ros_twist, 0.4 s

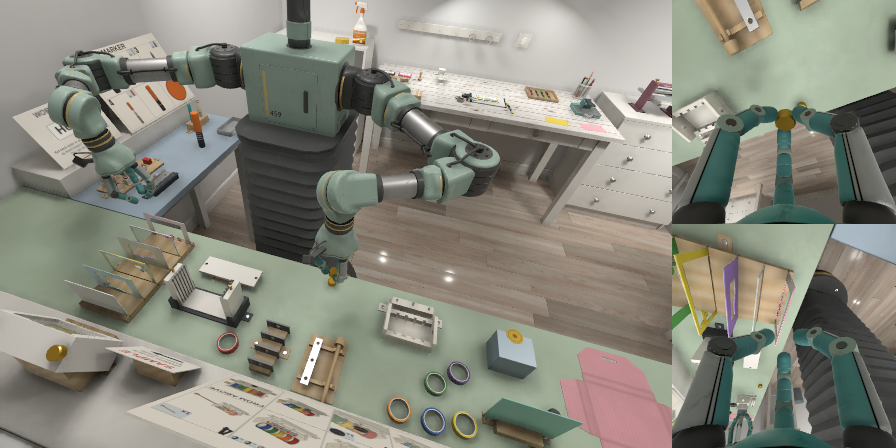R 415 -301 192, -11 18 -98, -96 23 15, 26, tips 0 -21 147, 18 10 146, -18 10 146. L 450 254 145, 1 0 -100, 11 -99 0, 20, tips 0 19 146, 14 -9 146, -16 -9 146. Base. Camera 911 359 742, -71 -17 -68, -29 95 6

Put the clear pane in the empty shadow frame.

right_twist: {linear: {x: 0.059, y: 0.046, z: 0.005}, angular: {x: -0.26, y: -0.19, z: 0.40}}
right_gripper: {position: 0.026}
right_thumb: {thumb_x: 0.000, thumb_y: 0.000, thumb_z: 0.000}
right_index: {index_x: 0.000, index_y: 0.000, index_z: 0.000}
right_middle: {middle_x: 0.000, middle_y: 0.000, middle_z: 0.000}
left_twist: {linear: {x: 0.000, y: 0.001, z: 0.000}, angular: {x: 0.00, y: 0.00, z: 0.00}}
left_gripper: {position: 0.005}
left_thumb: {thumb_x: 0.000, thumb_y: 0.000, thumb_z: 0.000}
left_index: {index_x: 0.000, index_y: 0.000, index_z: 0.000}
left_middle: {middle_x: 0.000, middle_y: 0.000, middle_z: 0.000}
cmd_vel: {linear: {x: 0.000, y: 0.000}, angular: {z: 0.000}}
